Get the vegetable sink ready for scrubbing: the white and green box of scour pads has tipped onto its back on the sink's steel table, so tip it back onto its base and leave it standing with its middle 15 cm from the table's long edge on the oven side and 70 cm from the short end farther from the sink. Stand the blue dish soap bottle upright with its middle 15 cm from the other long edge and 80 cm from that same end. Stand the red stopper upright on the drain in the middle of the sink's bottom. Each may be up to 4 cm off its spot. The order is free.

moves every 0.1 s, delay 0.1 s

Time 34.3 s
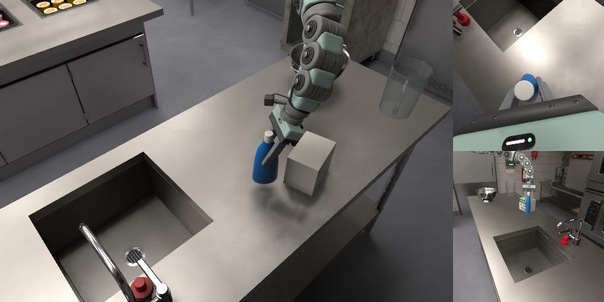C545 R521693431459591491479499598040e553599485

B502460499
B503452499
B503446500
B503440500
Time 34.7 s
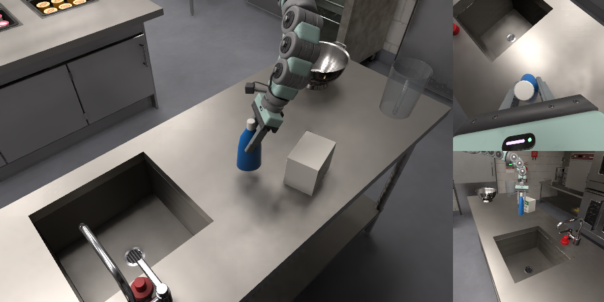C545 R508693445459591492479499598040e542599498

B504437500
B504435499
B504434499
B504435500
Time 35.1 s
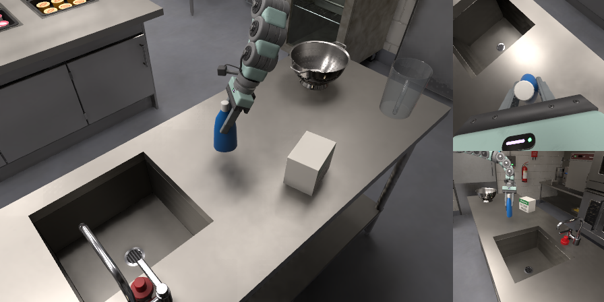C545 R486693470459591492479499598040e518599524

B503439500
B503444499
B503450499
B503457500
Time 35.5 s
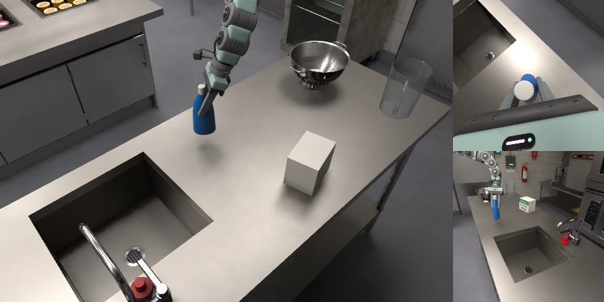C545 R471693487459591492479499598040e505599540

B502466500
B501476500
B501486500
hold
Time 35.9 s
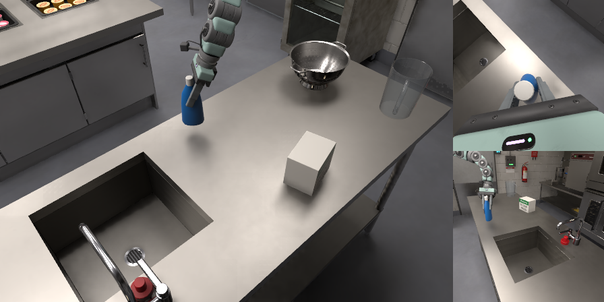C545 R462693497459591492479500598040e494599552

hold
hold
hold
hold
R509498497
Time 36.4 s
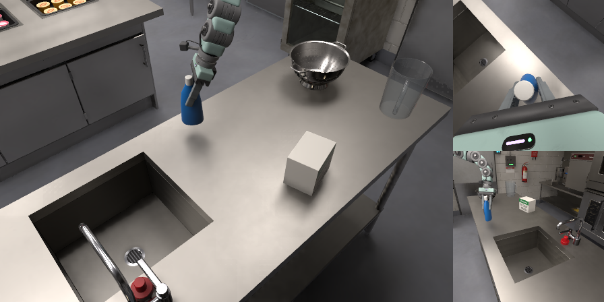C545 R462693497459591492479500598040e494599552

R519499495
R531502492
R534507493
R524513495
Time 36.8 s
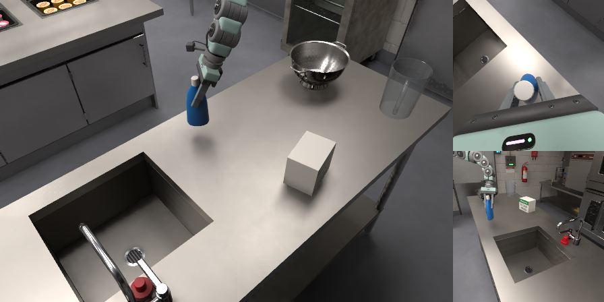C545 R471693495459591492479499598040e502604551

R508516496
R500517500
R501513500
R500506499
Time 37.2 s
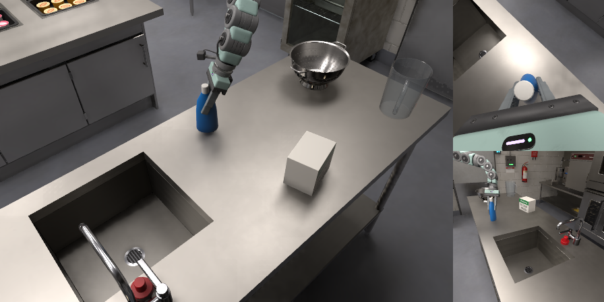C545 R475700495459591492479499598040e507611551

R499500499
hold
hold
R500500499500500500536
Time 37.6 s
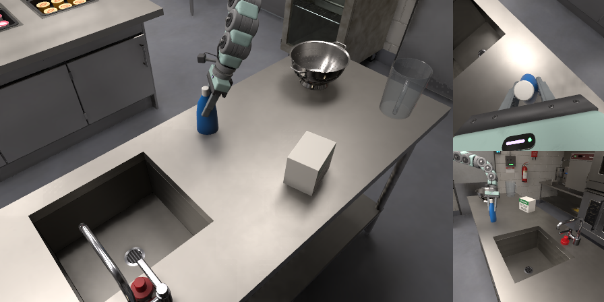C545 R475701494459591492479500598040e507611551

hold
hold
hold
R499500500
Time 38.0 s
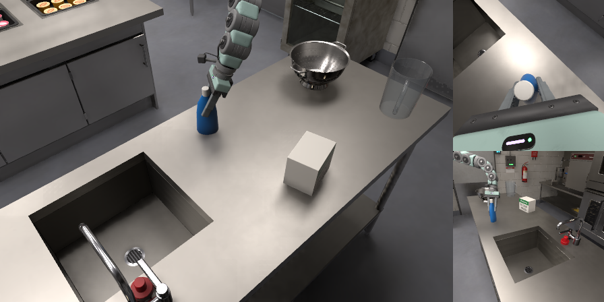C545 R475701494458591492479499598042e507611550

hold
hold
hold
R501499500
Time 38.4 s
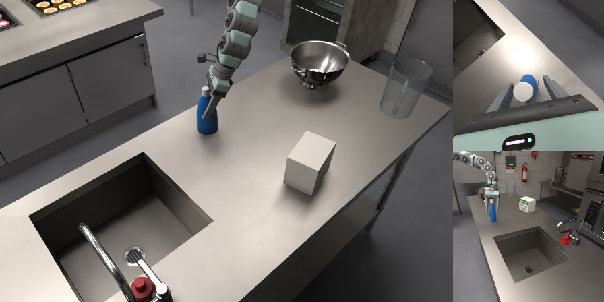C545 R475701494459591492479500598076e507611551

R500491500
R500481500
R499469499e491474501
R500460499
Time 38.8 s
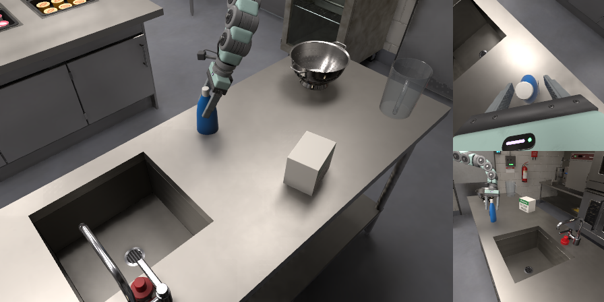C545 R475697494458591492479500598076e505608551

R499452500
R500451502
R500453501
R500457500
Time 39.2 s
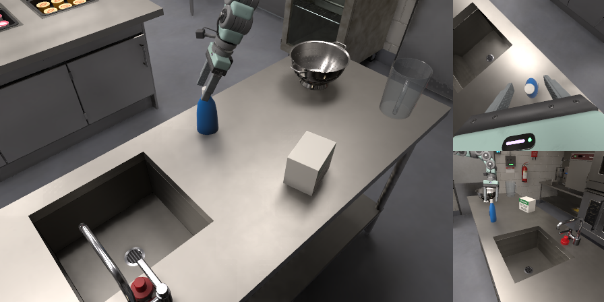C545 R475678494458590490479501598076e502594553

R500466499
R500477500
R500489502
hold
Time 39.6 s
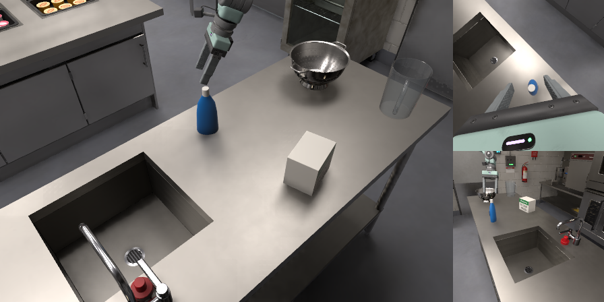C545 R475664494459591491479500598076e501586555

hold
hold
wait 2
R501501500
hold
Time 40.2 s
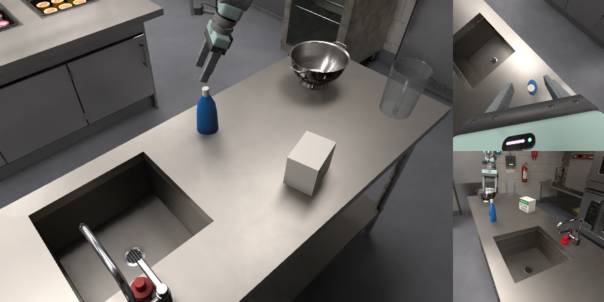C545 R475663494459591492479500598076e501586554

hold
hold
B501502500
B505505500
B510508500
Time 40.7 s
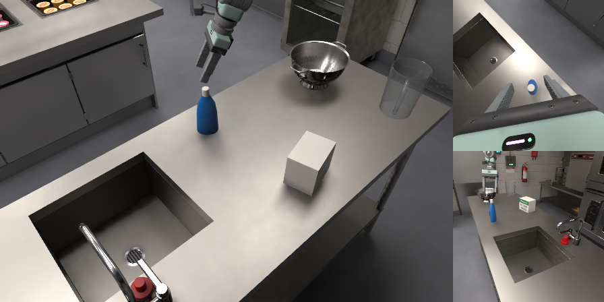C545 R475663494459591492479499598076e501586554

B516512500
B521517500
B526522500
B531526500
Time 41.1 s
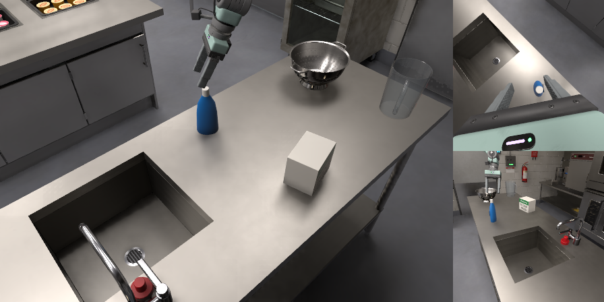C545 R473663486459591492479500598076e499586546

B535529499
B539531499
B542534500
B545538500
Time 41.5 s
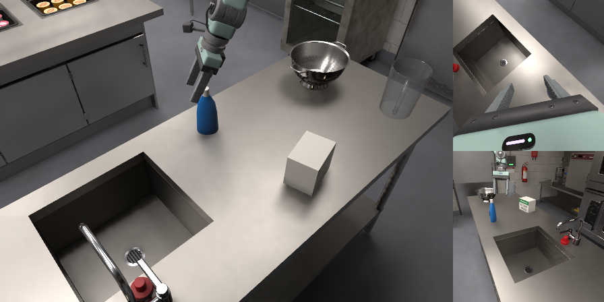C545 R469663467459591492479500598076e494586527

R501500500 B548540500
B551541499
B553543499
B554544500
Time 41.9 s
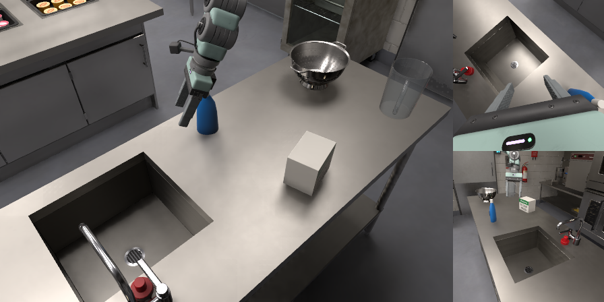C545 R463663440459591492479500598076e488586500

B554545500
B554545499
B554544499
B554544500
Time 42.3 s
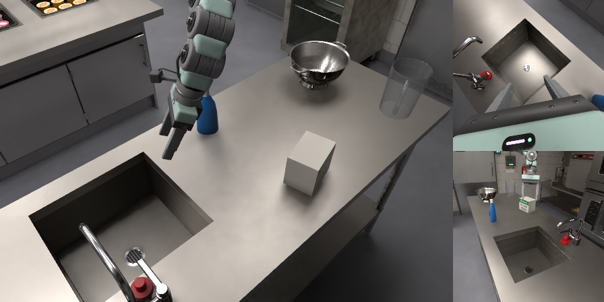C545 R455663409459591492480500598076e481586469

B552543500
B550541500
B548539499
B545537499
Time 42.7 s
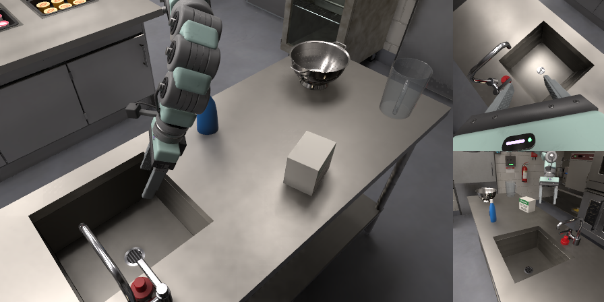C545 R448663380459591492480500598076e474586440

B541534500
B537531500
B534527500
B529524500
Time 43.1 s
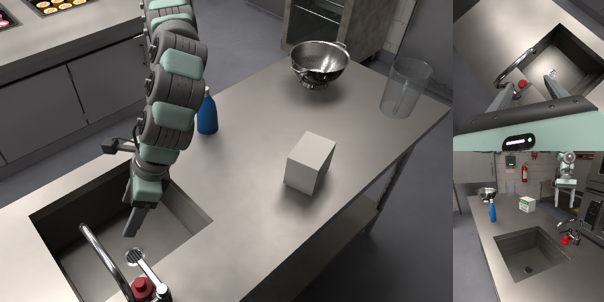C545 R443663356459591492480500598076e468586416

B524520500
B519516500
B515511500
B509507500
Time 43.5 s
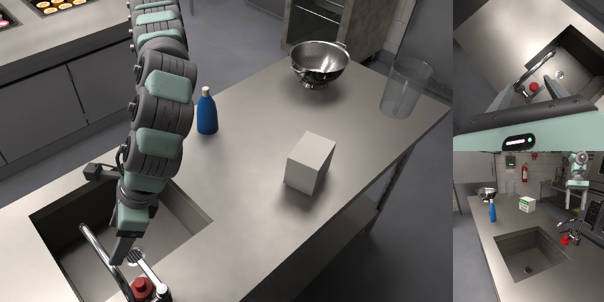C545 R439663342459591492480500598076e465586402

B504503500
hold
hold
hold
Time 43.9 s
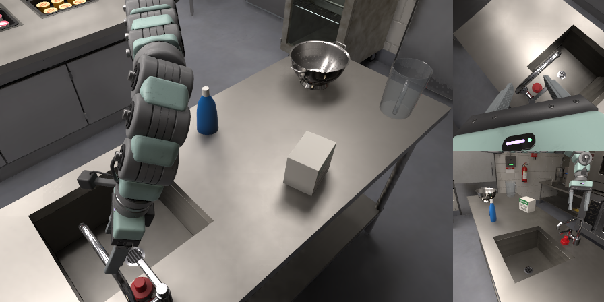C545 R438663339459591492480499598076e464586399

hold
R502502502500497499468
R504504505501493497500
R506507510502488495500
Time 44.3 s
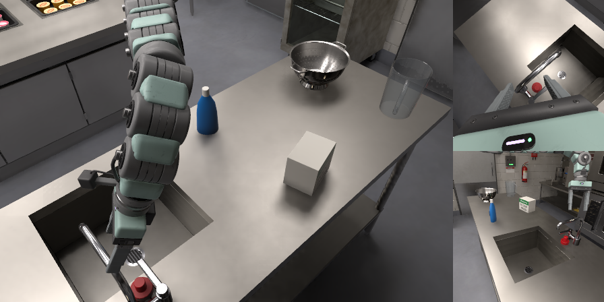C545 R439664340460591491477500597076e464586400

R508507511502485495500
R507507510502488495500
R504505506501492496500
R504504502501494498500
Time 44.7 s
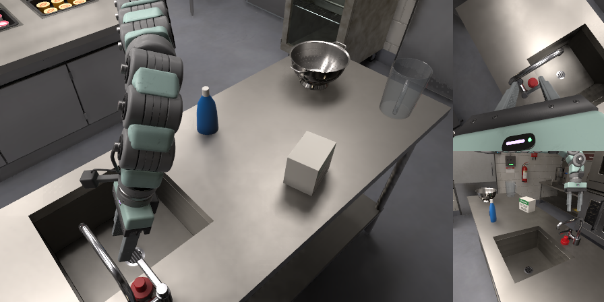C545 R442666344468594487460499592047e459586407

R507505500501493498500
R506505501501493498500
R499504504501496498500
R499503505501497498500
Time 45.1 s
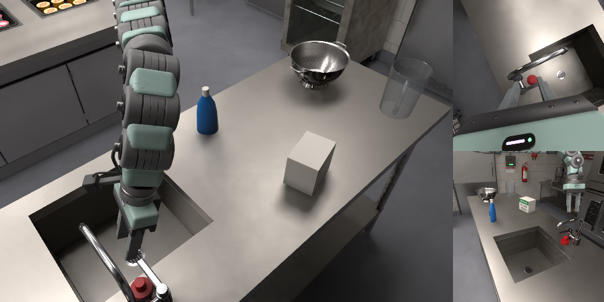C545 R444668345471595485451499587044e457586409

R501503503500496498500e506445487
R501507504500493497500e506445487
R496513507501490496500e503458491
R492516509501489495500
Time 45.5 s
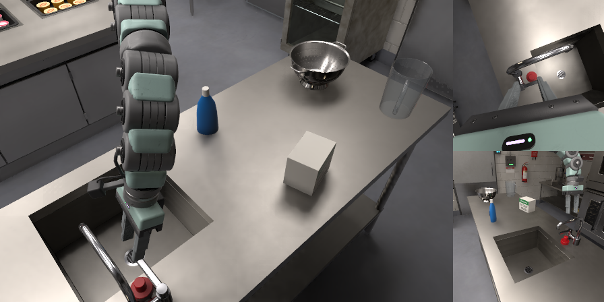C545 R446672346476596485443498582044e457579407

R496514505501490496500
R504511503502493497500
R501504500501497499500
hold
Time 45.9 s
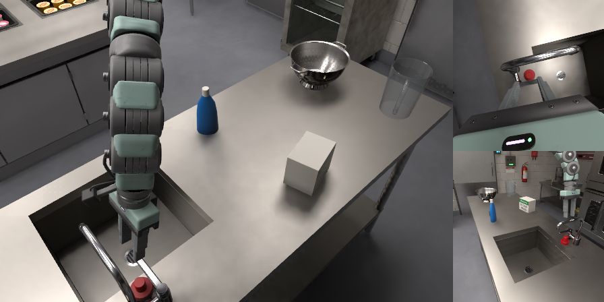C545 R445677348482597485433500575044e455576406

hold
hold
R500500500
R500500501
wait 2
R500500500
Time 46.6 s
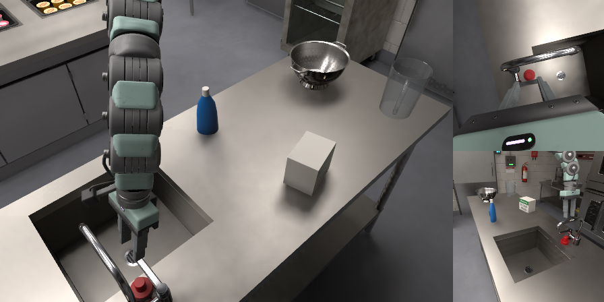C545 R444677348482597484433500574044e454576407

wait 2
R500502500
R500508500e501507500
R500516500e501516500
R500523501e501523501
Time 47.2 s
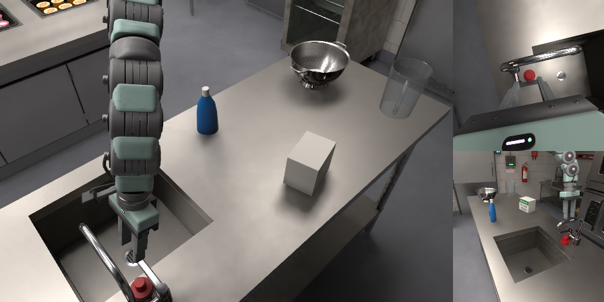C545 R444681348482597484433500574044e454579406

R500527500e500526500
R500530500e501528499
R500528500e501526499
R499524501e501524500
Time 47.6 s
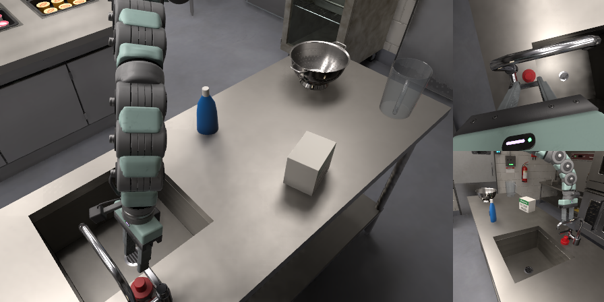C545 R444691348482597484433500574044e454588406

R500522501e501522501
R500517500e500520502
R500510500e499513502
R499503500
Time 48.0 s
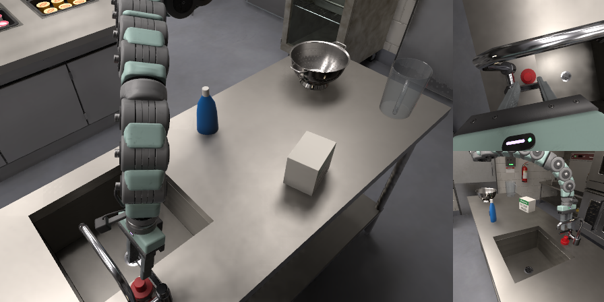C545 R444700348482597485433500574044e454598407

hold
hold
hold
R500501499
R498506497
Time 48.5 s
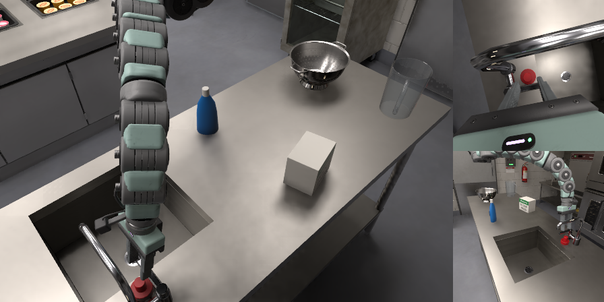C545 R444700348482597485433500574044e454599406

R496512496
R495515496
R495516496
R497516497501500498500
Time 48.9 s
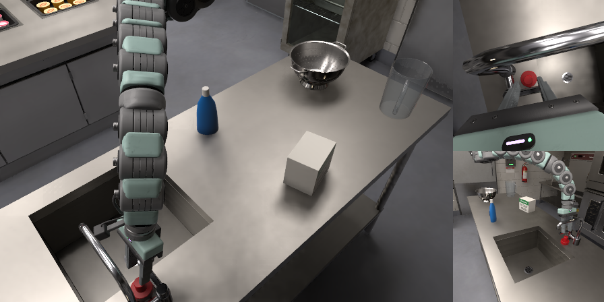C545 R443705346482597485433500574044e453603403

R499515499502500497500
R499514499502500497500
R499514499502500498500
R500515499502500498500
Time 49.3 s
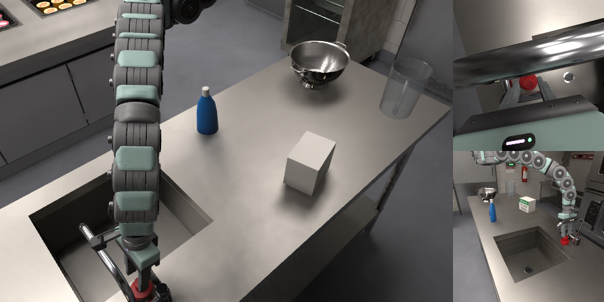C545 R442711346486598488433500575044e451609401

R500514498502499498500
R499514499502500497500
R499513501
R499507499500500499500
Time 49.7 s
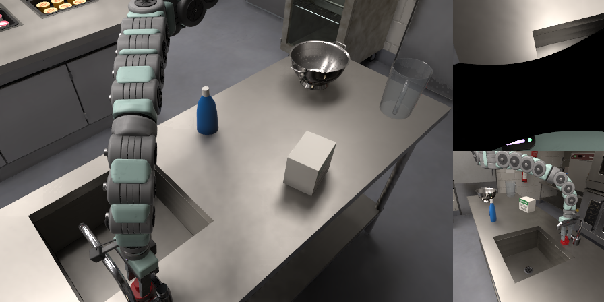C545 R442718346490599492433500575044e449617400

hold
hold
hold
hold
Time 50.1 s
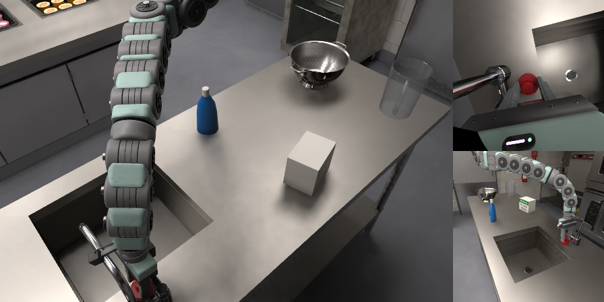C545 R441719345490599492433500574044e449618400

R500500500500500500474
hold
hold
hold
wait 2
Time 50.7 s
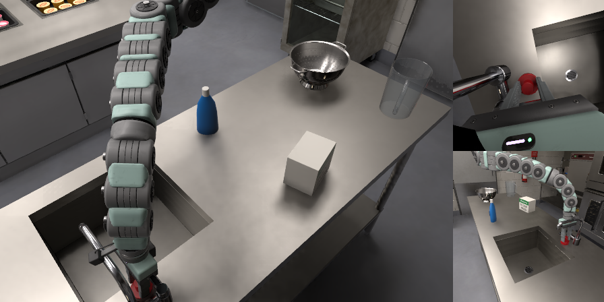C545 R441719345490599492433500574034e449618400

hold
hold
hold
hold
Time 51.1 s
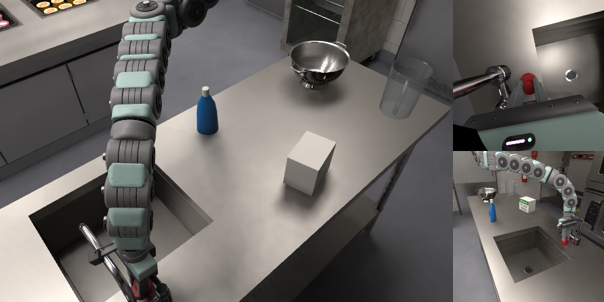C545 R441719345490599492433500574023e449618400

hold
hold
R500497501
R500493501
hold
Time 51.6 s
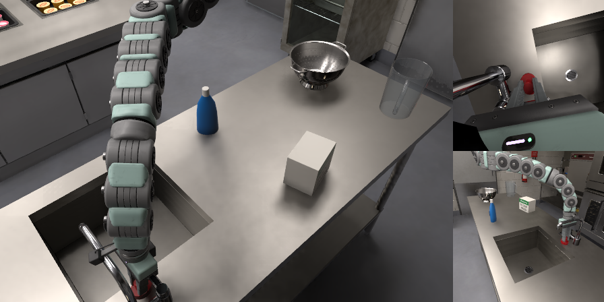C545 R442718346490599492433500574022e449617400

hold
R501499499
hold
hold
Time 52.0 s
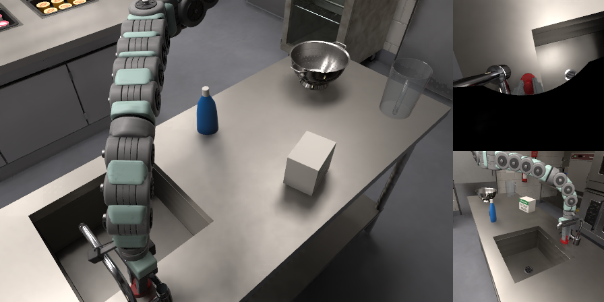C545 R442717346490599492433500574022e449616400

hold
R494500506
R489500512
R484499517
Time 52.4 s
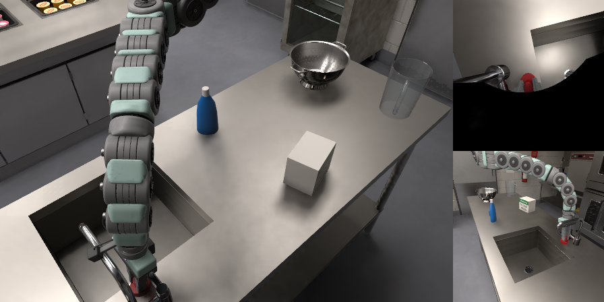C545 R439717348490599491433500574021e447614401

R484499519
R484500519
R484500518
R485502520
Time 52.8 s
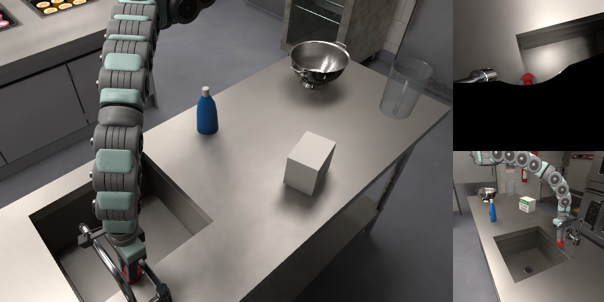C545 R433717354490599491433500574021e443610405

R486504521
R487508524
R487515531
R488521535
